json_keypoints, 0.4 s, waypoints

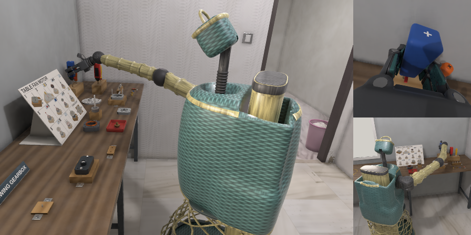R 1200 -340 982, 80 37 -47, 42 -91 1, 41. Base. Camera -164 948 1397, 36 -85 -38, -91 -41 6
{"arm": {"points": [1103.7, -384.4, 1038.0, 1187.2, -312.2, 981.8, 1213.1, -367.9, 982.3]}, "base": [0.0, 0.0, 0.000]}

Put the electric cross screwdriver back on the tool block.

{"arm": {"points": [1102.9, -384.9, 1013.1, 1188.4, -317.1, 957.1, 1210.3, -364.1, 957.5]}}
